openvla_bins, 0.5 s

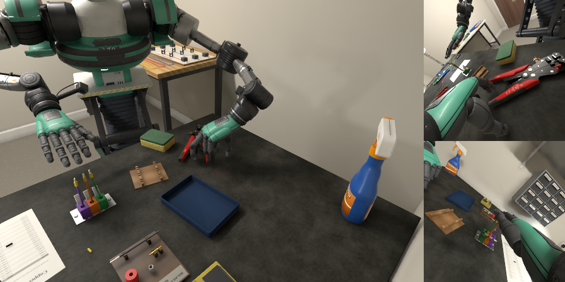R -329 47 614, 23 94 26, 61 7 -79, 30, tips 55 104 74, 26 143 97, 4 153 102, -17 142 101, -40 123 85. L 1 39 748, -8 85 52, 98 -2 19, 84, tips 15 3 124, 24 -96 125, 6 -96 125, -10 -40 66, -21 -39 60. Base. Camera 457, 0 -84 -54

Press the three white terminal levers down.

123 157 154 130 128 128 78 128 128 128 128 128 128 128 128 128 128 128 128 128 128 128 128 128 128 128 128 128 223 128 128 128 128 128 128 128 128 128 128 128 128 128 128 128 128 128 128
